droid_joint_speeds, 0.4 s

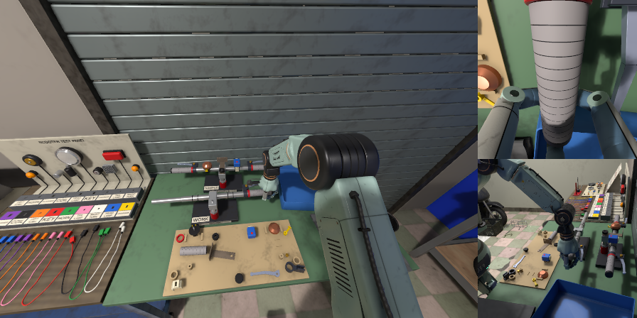R joints -5 41 87 -1 45 32, 551 54 78, 1 0 -100, 90 -43 1, 0, tips 0 -5 141, -2 6 140, -10 0 144. Torso joints 279. Base. Camera 58 206 740, 77 -2 -64, -3 -100 0

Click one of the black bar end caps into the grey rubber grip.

[0.00, 0.00, 0.00, 0.00, 0.00, 0.00, 0.95, 0.000, -0.028, 0.015, 0.035, 0.020, 0.023, -0.034, 0.020, 0.026, 0.000, 0.000, 0.000, 0.000]
